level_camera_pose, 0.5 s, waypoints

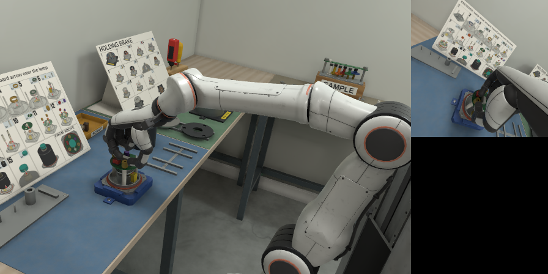R -141 531 833, -6 100 4, -85 -7 52, 7, tips 24 47 155, 25 87 157, 9 63 101, -14 57 91, -30 55 83. Base. Camera 1489, 6 45 89, 99 -14 0
R465633458494600504415493552007t500500500i500500500m500500500r500500500l500500500 B500500500

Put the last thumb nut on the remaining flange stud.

R465628462494600503415493551012t501496500i500503500m500499504r500500502l500500501
